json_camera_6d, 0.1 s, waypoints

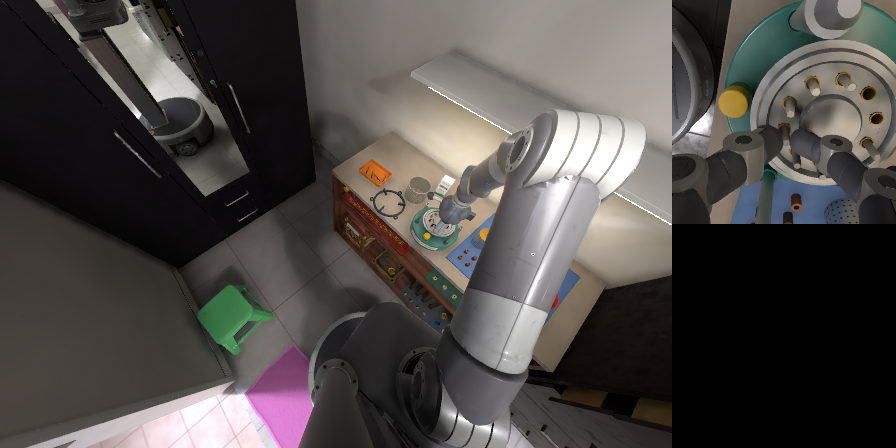R 412 10 903, 0 48 88, 60 -70 38, 4, tips 0 -13 174, 30 94 176, 0 15 177, -30 94 176. Base. Camera 906, 0 -48 -88
{"arm": {"position": [0.412, 0.010, 0.903], "rotation": [-0.798, -0.528, 0.289, 0.602, -0.701, 0.381], "gripper": 0.004, "thumb": [0.000, -0.013, 0.174], "index": [0.030, 0.094, 0.176], "middle": [0.000, 0.015, 0.177], "ring": [-0.030, 0.094, 0.176]}, "base": [0.000, 0.000, 0.000]}

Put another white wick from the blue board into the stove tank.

{"arm": {"position": [0.411, 0.008, 0.900], "rotation": [-0.793, -0.535, 0.291, 0.609, -0.697, 0.379], "gripper": 0.010, "thumb": [0.000, -0.018, 0.175], "index": [0.030, 0.097, 0.174], "middle": [0.000, 0.015, 0.177], "ring": [-0.030, 0.097, 0.174]}, "base": [0.001, 0.000, 0.001]}
